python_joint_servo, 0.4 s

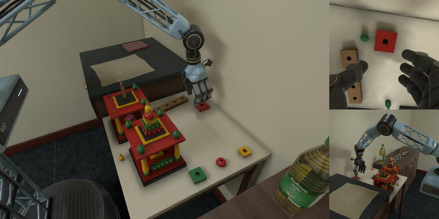R joints -26 61 -38 80 43 49 58, 868 51 855, 7 -1 -100, 15 -99 2, 66, tips 0 -46 176, 30 44 178, 0 44 178, -30 44 178. Torso joints 533. Base. Camera 504 -579 1364, 24 74 -63, 93 -36 -7
arm.servo_j([-0.457, 1.068, -0.655, 1.398, 0.754, 0.853, 1.016])
arm.gripper.move(0.066)
arm.move_thumb(0.000, -0.046, 0.176)
arm.move_index(0.030, 0.044, 0.178)
arm.move_middle(0.000, 0.044, 0.178)
arm.move_ring(-0.030, 0.044, 0.178)
torso.move(0.533)
base.move(0.000, 0.000, 0.000)

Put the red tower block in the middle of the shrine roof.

arm.servo_j([-0.428, 1.129, -0.633, 1.322, 0.761, 0.838, 1.029])
arm.gripper.move(0.067)
